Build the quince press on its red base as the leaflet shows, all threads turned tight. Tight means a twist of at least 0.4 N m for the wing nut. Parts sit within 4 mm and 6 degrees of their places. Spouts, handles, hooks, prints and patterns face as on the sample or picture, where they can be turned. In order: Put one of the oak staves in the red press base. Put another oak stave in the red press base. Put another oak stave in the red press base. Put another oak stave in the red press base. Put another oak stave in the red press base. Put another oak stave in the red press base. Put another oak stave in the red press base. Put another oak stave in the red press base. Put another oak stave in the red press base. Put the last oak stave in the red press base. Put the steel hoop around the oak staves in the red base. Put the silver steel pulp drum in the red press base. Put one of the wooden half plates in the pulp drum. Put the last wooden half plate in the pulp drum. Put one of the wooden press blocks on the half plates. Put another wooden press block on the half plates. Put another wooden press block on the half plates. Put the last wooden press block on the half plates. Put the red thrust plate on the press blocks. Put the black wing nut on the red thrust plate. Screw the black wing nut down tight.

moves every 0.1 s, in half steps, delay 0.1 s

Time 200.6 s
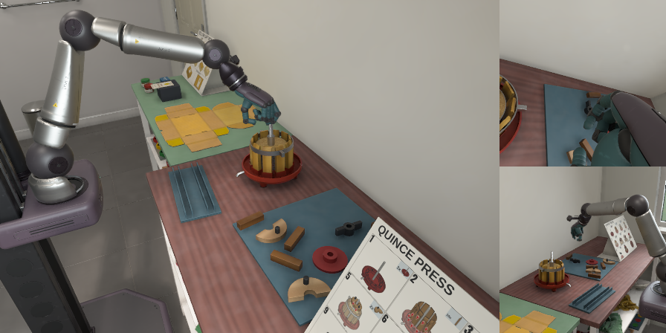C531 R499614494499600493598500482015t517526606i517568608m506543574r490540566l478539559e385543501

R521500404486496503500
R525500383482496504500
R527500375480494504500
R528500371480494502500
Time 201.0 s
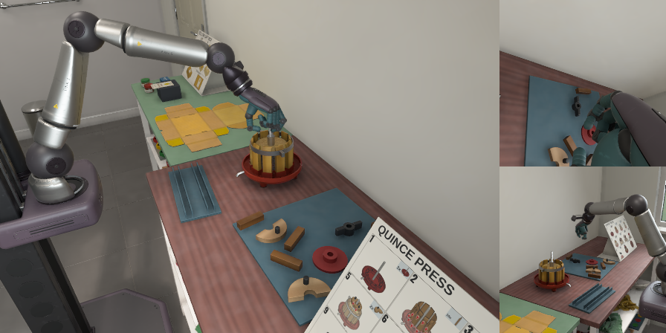C531 R502614479497599485599500484015t517526606i517568608m506543574r490540566l478539559e390544497

R528498369480494502500
R528498369480494502500
R528500371480494502500
R528504373480496502500
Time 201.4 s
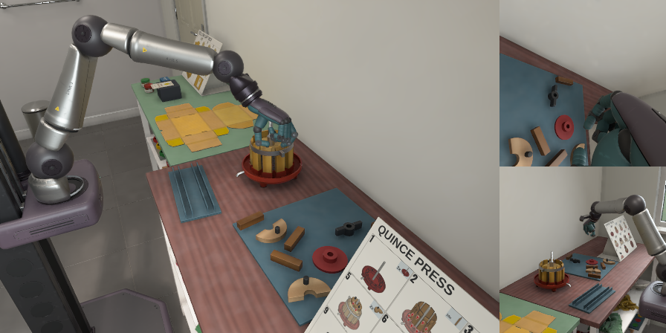C531 R508614457496596473599500488015t517526606i517568608m506543574r490540566l478539559e397546491

R526508373480496500500
R525518375480496500500
R525528379480494500500
R525540385482494502500
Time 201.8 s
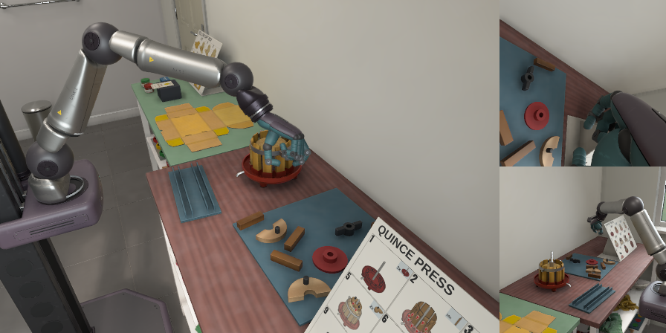C531 R513616435496592462600500491015t517526606i517568608m506543574r490540566l478539559e405549484

R524552391482494502500
R521566400484496499500
R516578412486496499500
R513588424488498499500
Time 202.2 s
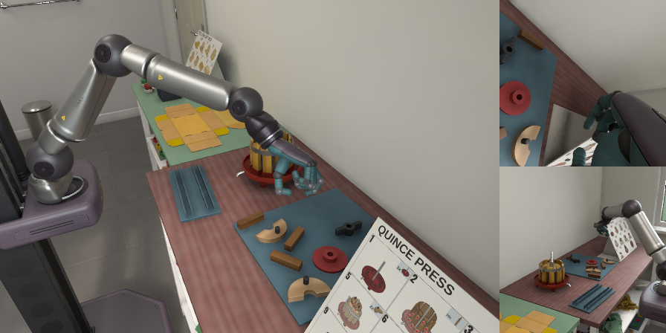C531 R517624415497588452600501494015t517526606i517568608m506543574r490540566l478539559e414555476

R510598439490498499500
R510604451492498499500
R507608463494498501500
R504608476496498500500
